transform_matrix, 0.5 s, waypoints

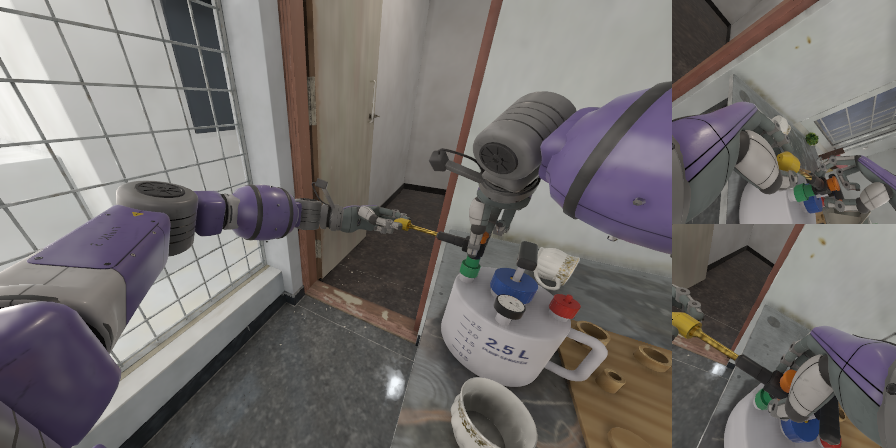R 629 90 219, 0 0 -100, 100 1 0, 35, tips 15 22 124, 24 73 125, 6 72 125, -10 40 66. L 633 241 207, -2 -100 3, -98 2 21, 22, tips 15 -28 124, 24 -64 125, 6 -65 125, -10 -40 66. Base. Head 40 28. Camera 191 59 448, 68 57 -47, 64 -76 0
right matrix: -0.007 1.000 0.001 0.629 1.000 0.007 -0.003 0.090 -0.003 0.001 -1.000 0.219; gripper: 0.035; thumb: 0.015 0.022 0.124; index: 0.024 0.073 0.125; middle: 0.006 0.072 0.125; ring: -0.010 0.040 0.066
left matrix: 0.213 -0.977 -0.017 0.633 0.027 0.024 -0.999 0.241 0.977 0.212 0.032 0.207; gripper: 0.022; thumb: 0.015 -0.028 0.124; index: 0.024 -0.064 0.125; middle: 0.006 -0.065 0.125; ring: -0.010 -0.040 0.066
base: 0.000 0.000 0.000
head: 0.700 0.488

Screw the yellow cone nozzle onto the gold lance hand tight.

right matrix: -0.007 1.000 0.001 0.628 1.000 0.007 -0.003 0.090 -0.003 0.001 -1.000 0.220; gripper: 0.036; thumb: 0.015 0.021 0.125; index: 0.024 0.072 0.125; middle: 0.006 0.072 0.126
left matrix: -0.418 -0.908 -0.021 0.633 0.035 0.007 -0.999 0.241 0.908 -0.418 0.029 0.209; gripper: 0.003; thumb: 0.016 -0.040 0.121; index: 0.023 -0.058 0.123; middle: 0.006 -0.059 0.123; ring: -0.010 -0.040 0.061
base: 0.000 0.001 0.000
